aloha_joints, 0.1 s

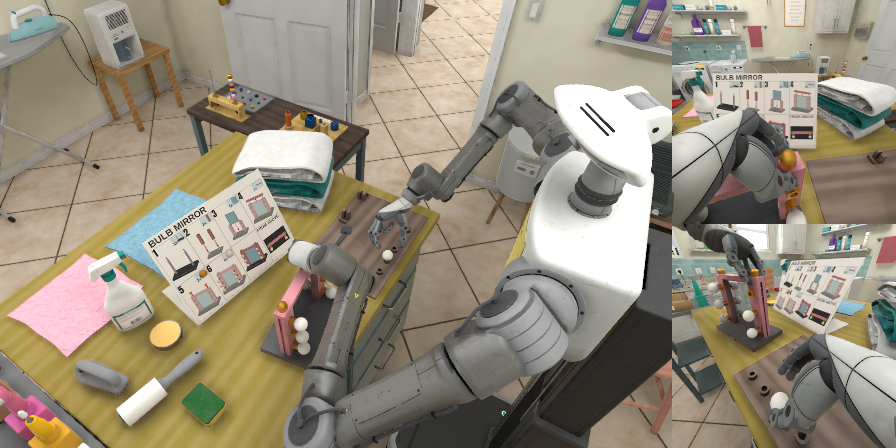R joints 44 71 -94 110 -5 3 107, 465 -192 86, -28 50 -82, 87 49 0, 51, tips 13 17 134, 25 84 135, 7 84 135, -11 44 71. L joints 38 44 -59 125 17 -66 101, 587 49 211, 7 -54 -84, -99 -13 0, 24, tips 15 -30 134, 26 -70 135, 5 -70 135, -12 -47 60. Torso joints 893. Base. Camera 157 669 1120, 35 -60 -72, -87 -50 -1
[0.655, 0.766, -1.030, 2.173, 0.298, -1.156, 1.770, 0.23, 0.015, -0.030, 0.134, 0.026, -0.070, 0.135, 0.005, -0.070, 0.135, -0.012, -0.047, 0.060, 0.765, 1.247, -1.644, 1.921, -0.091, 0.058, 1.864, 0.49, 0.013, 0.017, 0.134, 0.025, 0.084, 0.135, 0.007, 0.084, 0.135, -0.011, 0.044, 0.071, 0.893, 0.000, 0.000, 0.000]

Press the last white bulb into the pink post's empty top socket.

[0.655, 0.765, -1.031, 2.171, 0.298, -1.157, 1.771, 0.08, 0.021, -0.073, 0.114, 0.022, -0.047, 0.127, 0.006, -0.048, 0.125, -0.012, -0.047, 0.060, 0.736, 1.223, -1.627, 1.892, -0.091, 0.063, 1.847, 0.40, 0.014, 0.022, 0.134, 0.026, 0.080, 0.135, 0.007, 0.080, 0.135, -0.011, 0.044, 0.070, 0.893, 0.000, 0.000, 0.000]
